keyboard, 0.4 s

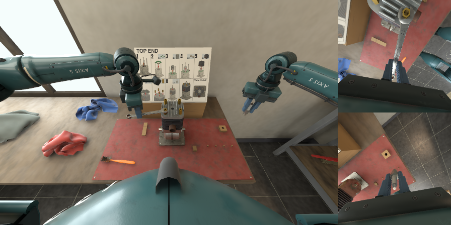R 361 359 371, 0 100 0, 93 0 -36, 19. L -123 334 319, -3 100 2, 22 2 -98, 12. Base. Head 0 46. Camera 590, 0 72 70, 100 0 0

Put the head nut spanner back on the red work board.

R> x10 L> a1 w7 e4 x12
